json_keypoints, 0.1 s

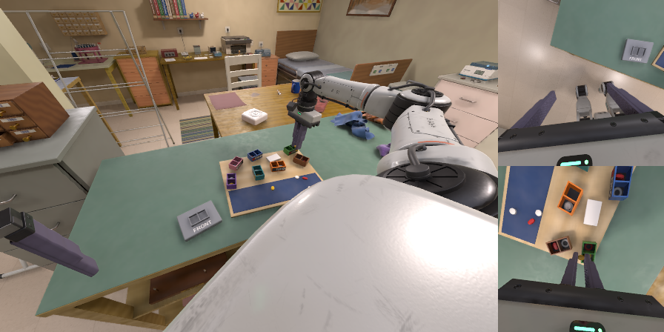R 366 -649 60, -1 1 -100, 94 -34 -1, 16. L 350 106 225, 0 0 -100, 0 -100 0, 128. Base. Head -48 43. Camera 125 -62 495, 48 -54 -68, -75 -66 0
{"right": {"points": [366.9, -650.5, 180.2, 349.3, -642.7, 60.5, 382.9, -654.8, 60.1]}, "left": {"points": [350.1, 106.0, 344.7, 350.3, 32.0, 224.8, 350.2, 180.0, 224.7]}, "base": [0.0, 0.0, 0.000], "head": [-0.844, 0.754]}

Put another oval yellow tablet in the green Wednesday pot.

{"right": {"points": [381.3, -657.3, 173.3, 365.4, -653.1, 53.3, 396.8, -662.7, 53.3]}, "left": {"points": [350.1, 106.1, 344.7, 350.1, 32.1, 224.8, 350.0, 180.1, 224.7]}, "head": [-0.843, 0.754]}
